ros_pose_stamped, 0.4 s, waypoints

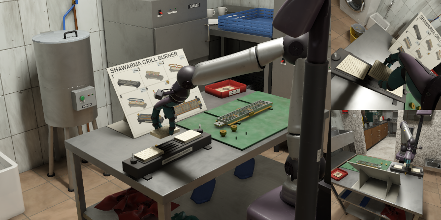R 525 176 117, 0 0 -100, 100 8 0, 51, tips 15 13 124, 24 80 125, 6 80 125, -10 43 56, -22 42 51. Base. Camera -673 1021 751, 76 -54 -36, -59 -80 -5
pose: {position: {x: 0.5254, y: 0.1758, z: 0.1165}, orientation: {x: -0.677, y: -0.736, z: 0.000, w: 0.001}}
gripper: {position: 0.0512}
thumb: {thumb_x: 0.0149, thumb_y: 0.0135, thumb_z: 0.1242}
index: {index_x: 0.0239, index_y: 0.0796, index_z: 0.1249}
middle: {middle_x: 0.0056, middle_y: 0.0797, middle_z: 0.1251}
ring: {ring_x: -0.0103, ring_y: 0.0430, ring_z: 0.0556}
little: {little_x: -0.0219, little_y: 0.0419, little_z: 0.0509}
base: {forward: 0.0000, left: 0.0000, turn_left: 0.000}

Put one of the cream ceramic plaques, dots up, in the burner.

pose: {position: {x: 0.5200, y: 0.1608, z: 0.0876}, orientation: {x: -0.669, y: -0.744, z: 0.001, w: 0.001}}
gripper: {position: 0.0362}
thumb: {thumb_x: 0.0153, thumb_y: 0.0278, thumb_z: 0.1223}
index: {index_x: 0.0228, index_y: 0.0717, index_z: 0.1241}
middle: {middle_x: 0.0054, middle_y: 0.0728, middle_z: 0.1235}
ring: {ring_x: -0.0104, ring_y: 0.0433, ring_z: 0.0552}
little: {little_x: -0.0212, little_y: 0.0410, little_z: 0.0517}
base: {forward: 0.0000, left: 0.0001, turn_left: 0.000}
